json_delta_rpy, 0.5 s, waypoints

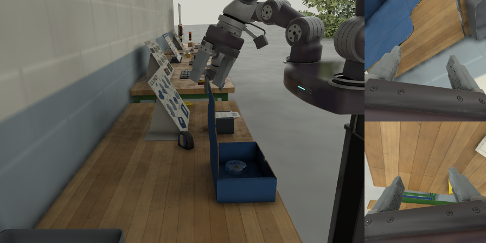R 354 -669 120, 11 -24 -96, 91 41 0, 83. L 438 192 360, 42 1 -91, 65 70 31, 85. Base. Camera 478 906 505, 4 -94 -34, -100 -2 -4

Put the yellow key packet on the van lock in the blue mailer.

{"right": {"position": {"x": 0.7, "y": 0.3, "z": -0.9}}, "left": {"position": {"x": 1.1, "y": 0.1, "z": -0.5}}, "base": {"forward": 103.8, "left": -69.5, "turn_left": -0.3}}
